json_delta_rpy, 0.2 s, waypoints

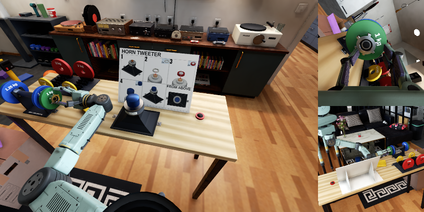R 889 297 906, 51 86 0, 39 -23 89, 65. Base. Camera 235 -24 1350, 68 -21 -70, -30 -96 0

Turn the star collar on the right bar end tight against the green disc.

{"arm": {"position": {"x": -24.4, "y": 15.9, "z": 16.0}, "rotation": {"roll": 0.0, "pitch": 0.0, "yaw": 0.5}, "grip": 0.55}, "base": {"forward": -0.2, "left": 0.2, "turn_left": 0.0}}
